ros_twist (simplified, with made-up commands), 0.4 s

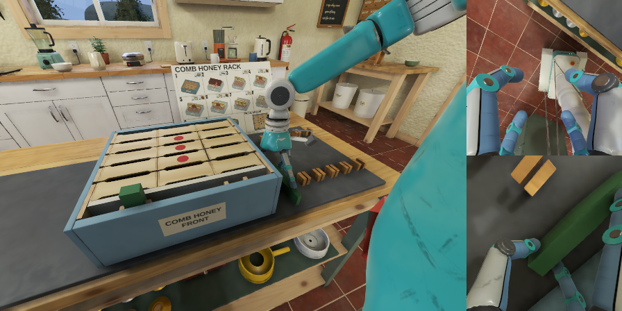R 331 -434 32, -12 6 -99, 45 89 0, 18, tips 0 -16 123, 92 0 112, 0 16 122, -92 0 112. L 360 217 212, -1 -1 -100, 77 -63 -1, 68, tips 0 41 123, 41 0 123, 0 -41 123, -41 0 123. Base. Head -46 34. Camera 138 -64 358, 58 -59 -56, -72 -70 0

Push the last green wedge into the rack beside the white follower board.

right_twist: {linear: {x: -0.016, y: 0.007, z: 0.101}, angular: {x: -0.08, y: -0.17, z: 0.00}}
right_gripper: {position: 0.004}
right_thumb: {thumb_x: 0.000, thumb_y: 0.000, thumb_z: 0.000}
right_index: {index_x: -0.014, index_y: 0.000, index_z: 0.007}
right_middle: {middle_x: 0.000, middle_y: 0.000, middle_z: 0.000}
right_ring: {ring_x: 0.010, ring_y: 0.000, ring_z: 0.008}
left_twist: {linear: {x: 0.000, y: 0.000, z: 0.000}, angular: {x: 0.00, y: 0.00, z: 0.00}}
left_gripper: {position: 0.068}
left_thumb: {thumb_x: 0.000, thumb_y: 0.000, thumb_z: 0.000}
left_index: {index_x: 0.000, index_y: 0.000, index_z: 0.000}
left_middle: {middle_x: 0.000, middle_y: 0.000, middle_z: 0.000}
left_ring: {ring_x: 0.000, ring_y: 0.000, ring_z: 0.000}
cmd_vel: {linear: {x: 0.000, y: 0.000}, angular: {z: 0.000}}
head: {pan: 0.00, tilt: 0.00}
